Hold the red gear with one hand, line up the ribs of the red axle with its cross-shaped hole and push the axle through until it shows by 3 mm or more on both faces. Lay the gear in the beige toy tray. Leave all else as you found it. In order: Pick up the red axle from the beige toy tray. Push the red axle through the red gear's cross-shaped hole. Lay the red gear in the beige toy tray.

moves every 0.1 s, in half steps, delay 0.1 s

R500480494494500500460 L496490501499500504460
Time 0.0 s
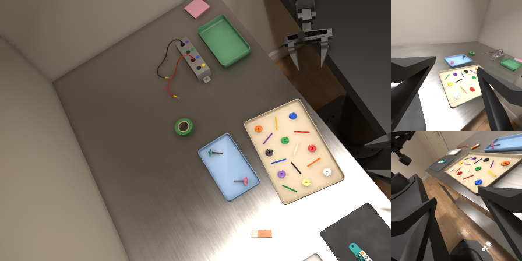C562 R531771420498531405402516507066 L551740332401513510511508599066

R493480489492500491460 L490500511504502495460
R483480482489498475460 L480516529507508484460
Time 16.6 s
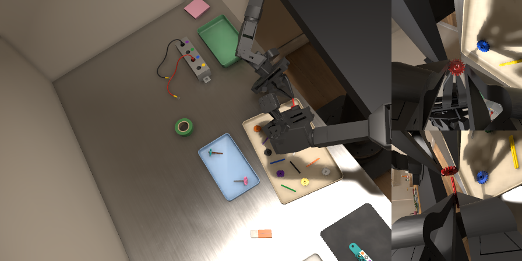C562 R517778401567555451432573489003 L515776391527557578416553491024

hold
R504478489
R504480487
hold
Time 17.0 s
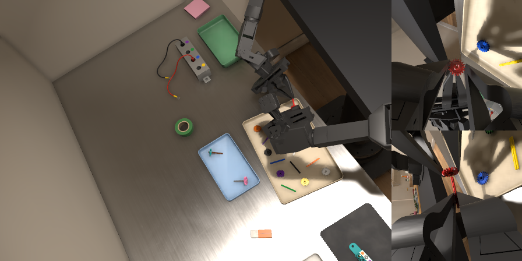C562 R517778401567555451432573489003 L515776391527557578416553491024

R507480485
R509478486
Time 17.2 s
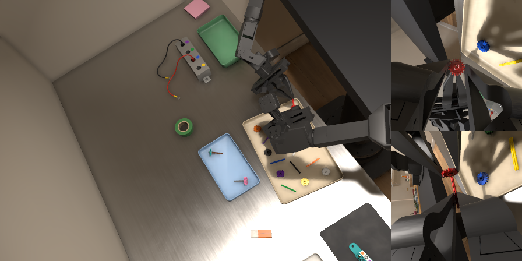C562 R517778400567555451432573489003 L515776391527557578416553491024

R509476484
R509476484
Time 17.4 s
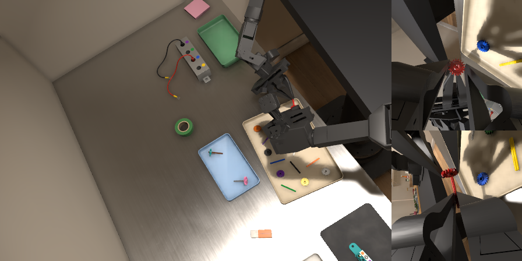C562 R517778400567555451432573489003 L515776391527557578416553491024

R508476482
R507476484
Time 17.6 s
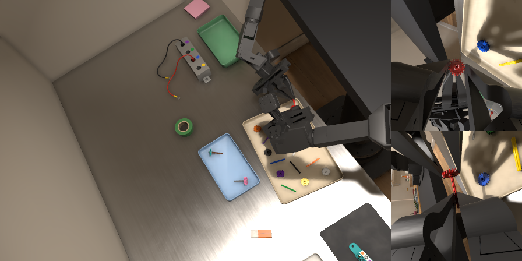C562 R517778400567555451432573489003 L515776391527557578416553491024

L490472505
hold
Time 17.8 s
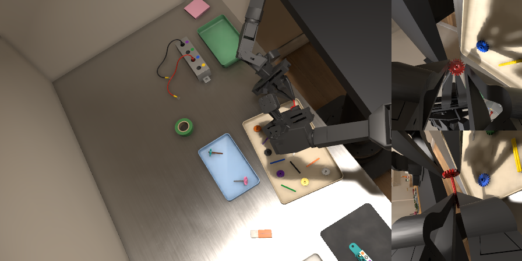C562 R517778399567556451432573490003 L515776390527557578416553490024

hold
R499464496491500501500
R489456501489500503500
R489454503
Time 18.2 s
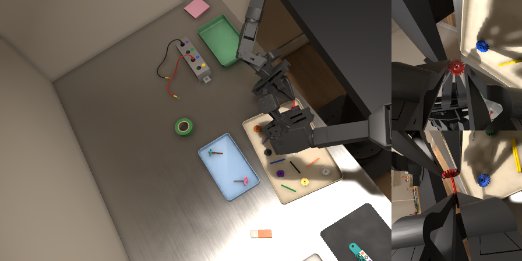C562 R517778399567556451432573489003 L515776390527557578416553490024

R487452500491502503500
R490460492493502502500
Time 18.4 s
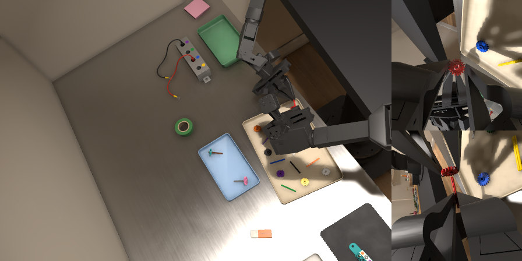C562 R517778400567555451432572489003 L515776390527557578416553490024

R497472489496500501500
R502474488
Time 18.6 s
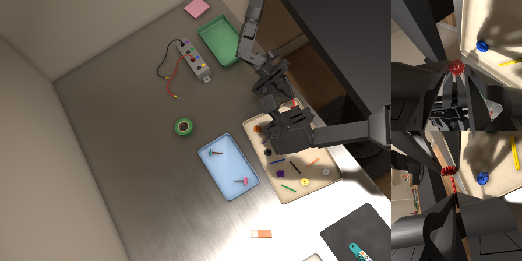C562 R517778400567555451432572489003 L515776390527557578416553490024

R502474486
R504478487
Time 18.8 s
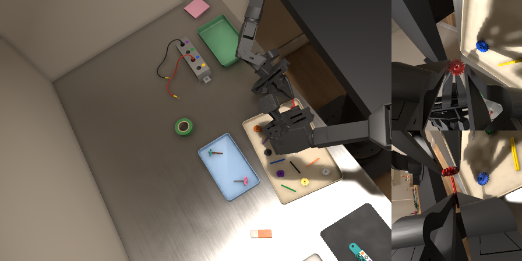C562 R517778400567555451432572489003 L515776390527557578416553490024

R507478485
R509478484
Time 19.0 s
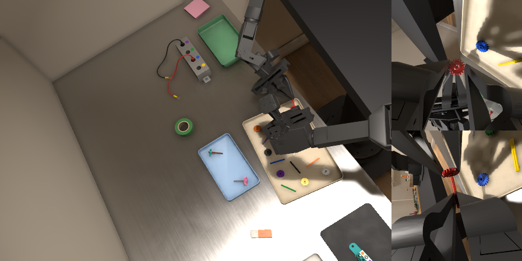C562 R517778400567555451432572489003 L515776390527557578416553490024

R512478483
hold
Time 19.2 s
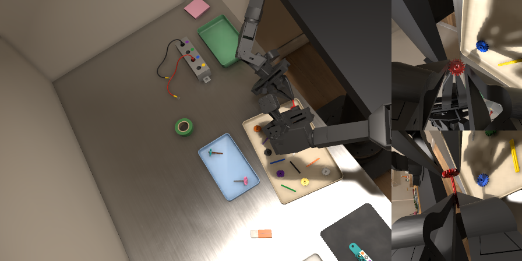C562 R517778399567555451432573489003 L515776390527557578416553490024

hold
hold
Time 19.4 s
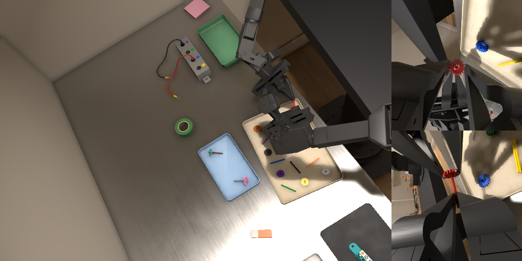C562 R517778399567556451432573489003 L515776390527557578416553490024

R497466495493500502500
R491456503491502503500
R488454505
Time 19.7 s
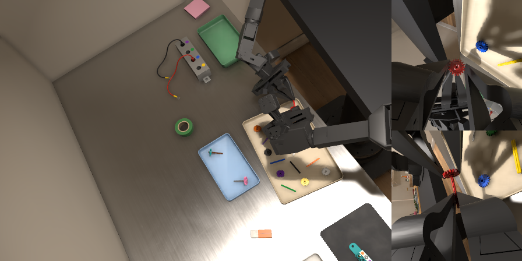C562 R517778399567556451432573489003 L515776390527557578416553490024

R489452503
R491460495491500501500
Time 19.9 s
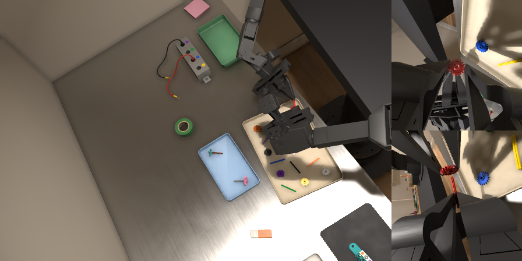C562 R517778400567556451432572489003 L515776390526557578416553490024

R501472490494498500500
R502474486496498501500
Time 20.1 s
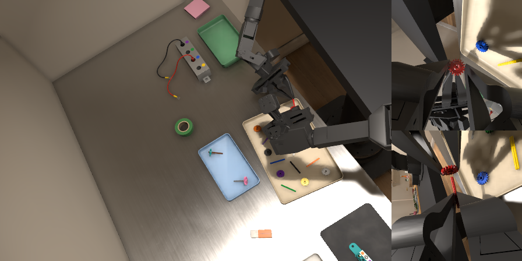C562 R517778401567556451432573489003 L515776390526557578416553490024

R501476484
R501478484496500501500
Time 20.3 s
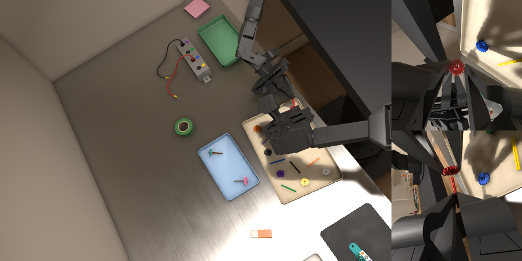C562 R517777400567556451432572489003 L515776390526557578416553490024

R501478484
R504476482
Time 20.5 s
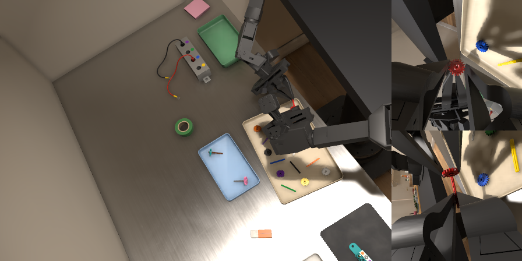C562 R516778400567556451432572489003 L515776390526557578415553490024

R504476482496500501500
hold
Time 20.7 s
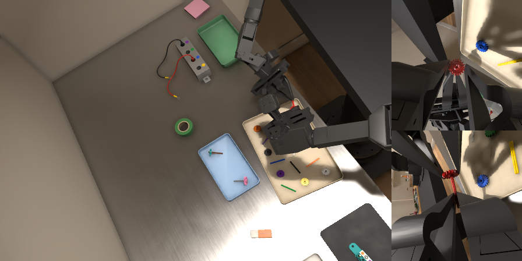C562 R516778399567556451432573489003 L515776390526557578415553490024

hold
hold
R508476488
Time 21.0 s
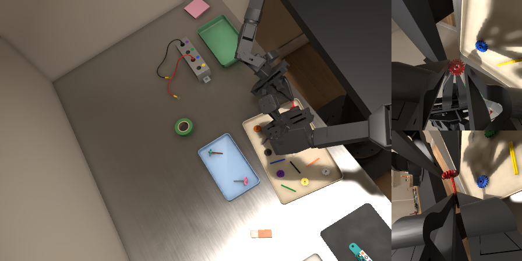C562 R516778399567556451432572490003 L515776390526557578415553490024

R511476487
R513476487
R513476485
hold
R516476484
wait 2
R505466497491498501500
R496458507489498503500
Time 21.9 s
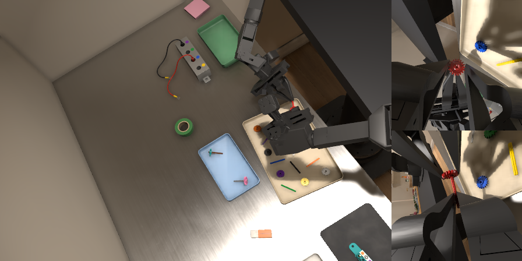C562 R516778399567556451432573490003 L515776389526557578415552490024

R495456509
hold
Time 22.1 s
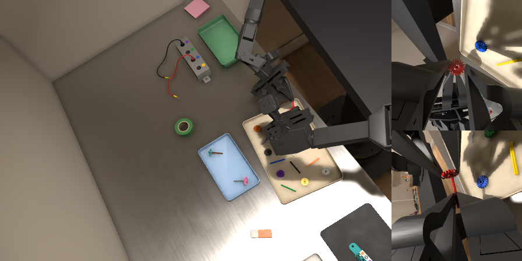C562 R517779400567556452432573489003 L515776390526557578415553490024

R494456494491500501500
R500468487494500500500
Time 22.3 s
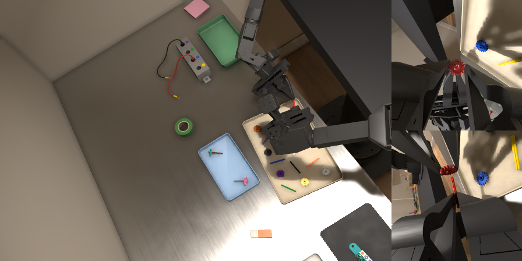C562 R517778400568556451432572488003 L515776390526557578415553490024

R502472486496500501500
R503474484
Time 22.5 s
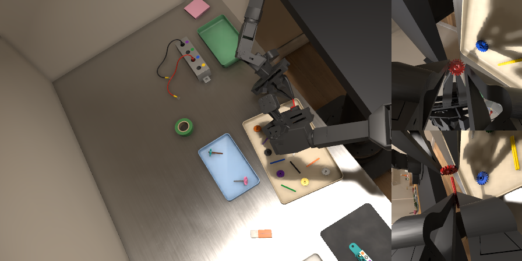C562 R517778400568555452432572488003 L515776390526557578415553490024

hold
hold
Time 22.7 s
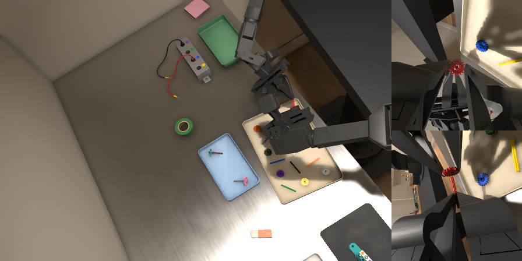C562 R516778400567555451432573489003 L515776390526557578415553490024

hold
hold
R504478489
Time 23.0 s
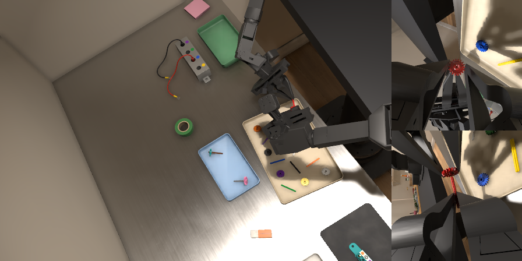C562 R517778400567556451432573489003 L515776390526557578415553490024

hold
R504476487
R504476487
R504476487
R504478487
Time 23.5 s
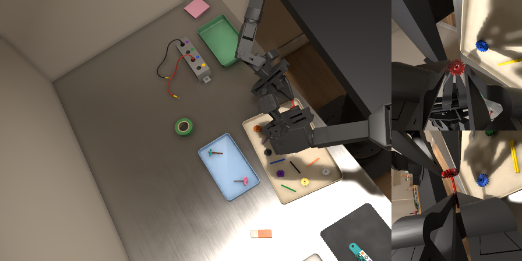C562 R516778399567556451432573489003 L515776390526557578415553490024

R505478485
R505478485
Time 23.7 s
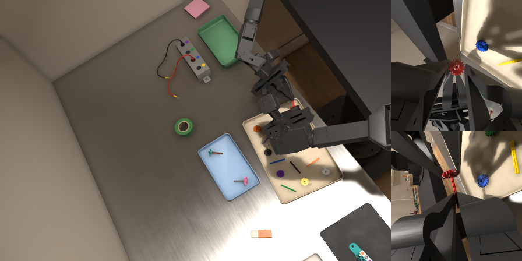C562 R516778399567556451432573489003 L515776390526557578415552490024

R505478485
hold
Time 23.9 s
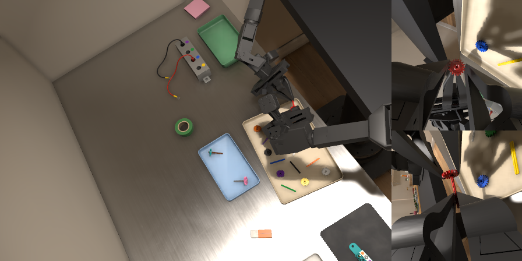C562 R516778399567556451432573489003 L515776390526557578415552490024

hold
R507474484494500500500 L495476522
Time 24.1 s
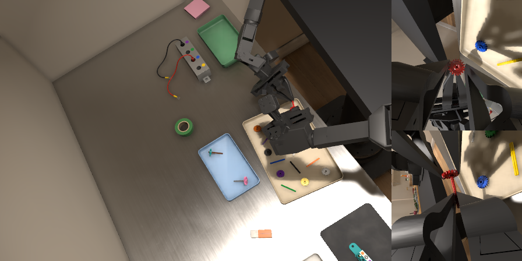C562 R516778399567556451432573489003 L515776390526557578415552490024

R508470482492502499500 L498480533503502505500
R509468480491502501500 L501480542
R511468480 L505480548503506505500
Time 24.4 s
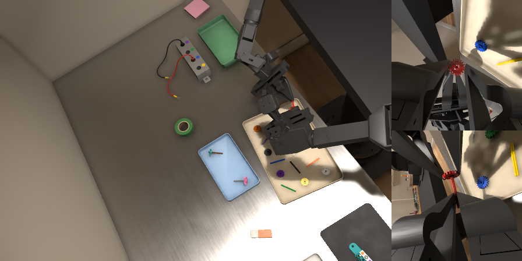C562 R516778398567555451432572489003 L515776390526557578415552489024

R514466482491500501500 L509480551
R518466483 L512478552505510504500
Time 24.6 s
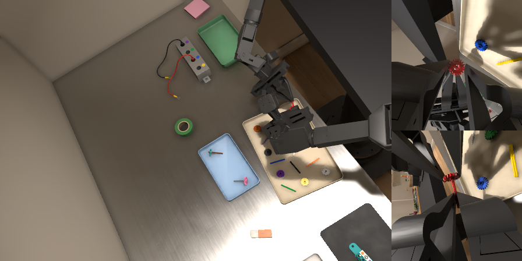C562 R516778398567556451432572489003 L514776390525558578416552489024

L512478552
L512478552
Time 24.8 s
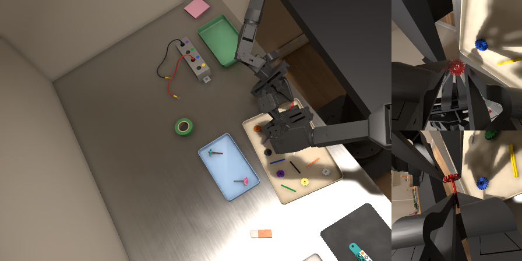C562 R516778398567556451432572489003 L514776391525558578416552489024

hold
hold
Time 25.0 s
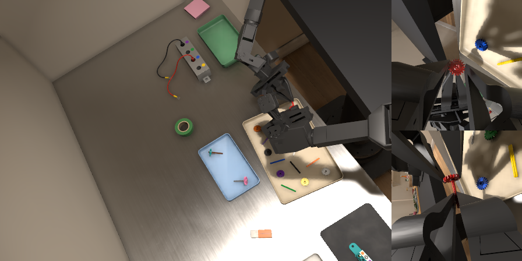C562 R516778398567556451432572489003 L514776391526557578416553489024

R513464481 L512478559
R507462477 L515478564
R513458473489498501500 L518478573504510506500
R521454469487498500500 L522476581504512506500
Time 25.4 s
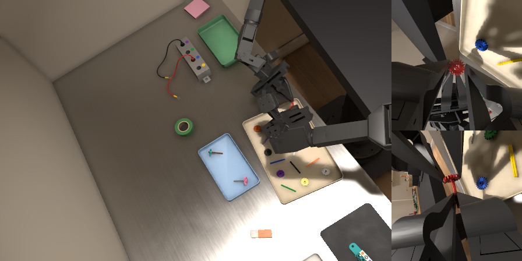C562 R516778398567556451432572489003 L514776391526557578416553489024

L523476583
hold
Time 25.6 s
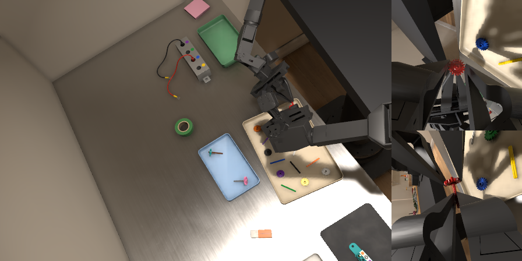C562 R517778398567556452432572488003 L515776393526558577416552489024

hold
R507466484492500499500 L503478537503504505500
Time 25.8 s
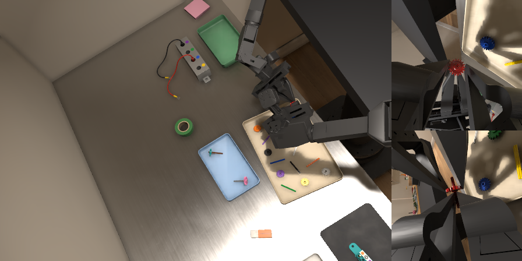C562 R517778398568556452432572487003 L515776394527558577416553490024

R506474489496498501515 L493480516503500505500
R505476491 L490480511501498504500
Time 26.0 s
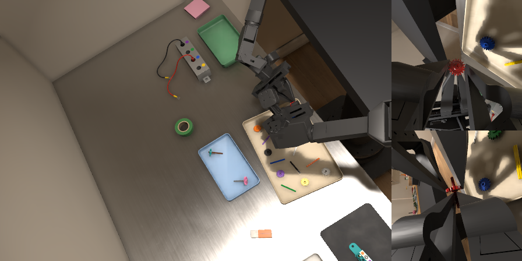C562 R517778398568556452432572487017 L515776394526558577416553489024

R502478492
hold
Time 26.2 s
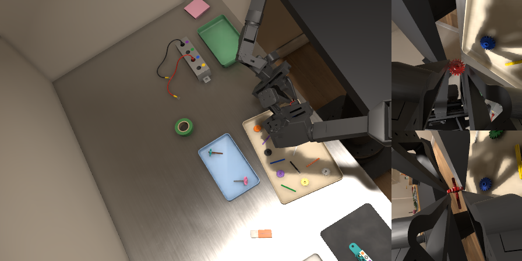C562 R517778398568556453432572487018 L515776394526558577416553489024

R498474493
R484460503496504501500
R466444514496508501500 L492480506502500507500
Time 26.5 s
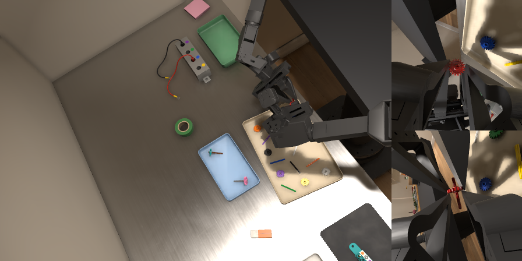C562 R517778398568556453432572487018 L515776394526558577416553489024

R454434525496510501500 L492482485495500515500
R445422533496512501500 L495486463488498523500
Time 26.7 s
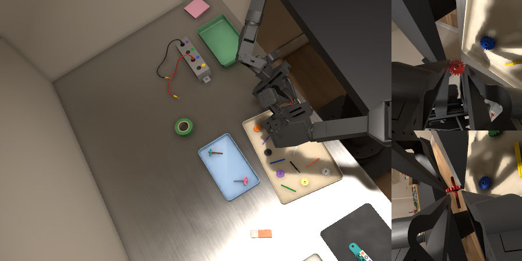C562 R517778399568556453432573489018 L515776394526558577416553488024

R447424546496512499500 L499492439479498531500
R455430559501512496500 L498490422476496536500
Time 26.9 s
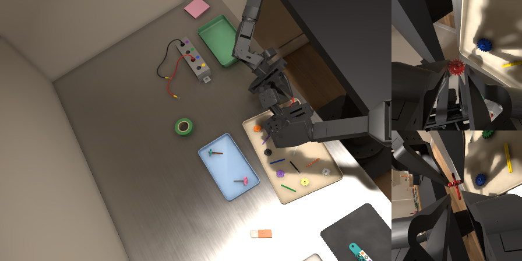C562 R512775402566556451432573491018 L516779392524562574414549487024

R464434564501512496500 L498498417476496536500
R468436565501510496500 L500506424477498532500
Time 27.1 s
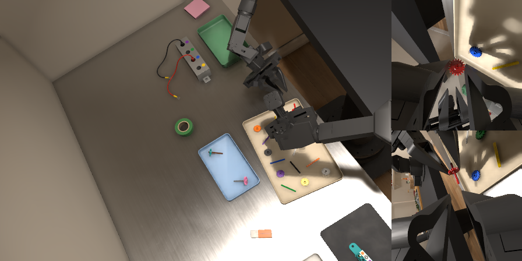C562 R509773407566557451433574495018 L516780386518569570410540483024

R471440564501510496500 L502520442481500525500
R471444562501510496500 L504530461486500517500
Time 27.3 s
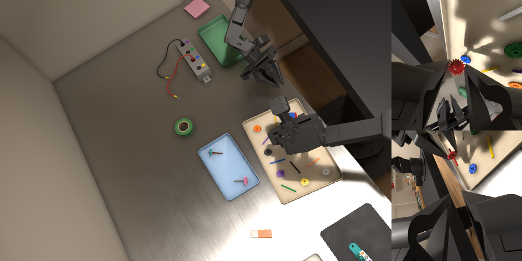C562 R507771412566557450434575499018 L517783380513575565408533481024

R473448558499510496500 L500528481
R476452555499510497500 L496520492
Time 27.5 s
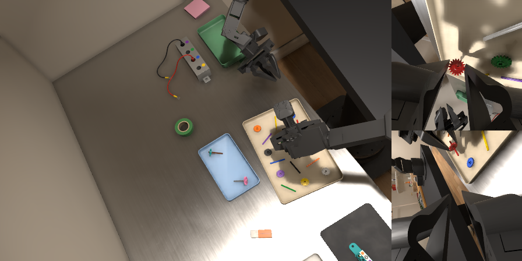C562 R506769417565557450436577502018 L518787378511578562406529480024

R478456549499508497500 L495516496501498504500
R480456542496508499500 L496514499
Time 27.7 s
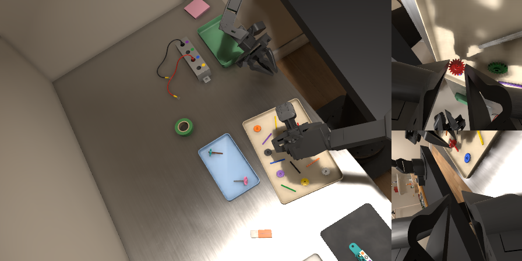C562 R504768422565556449437577505018 L517789377510578561406527480024

R484460529 L496506499
hold
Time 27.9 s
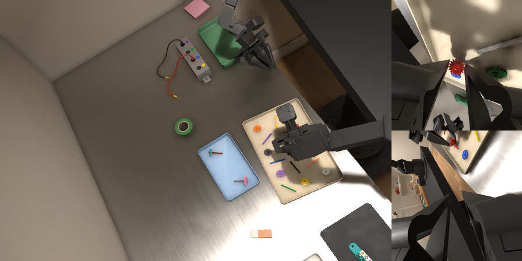C562 R503768425565556449438578507018 L518790377510578561406527480024

R492464504493502502500
hold
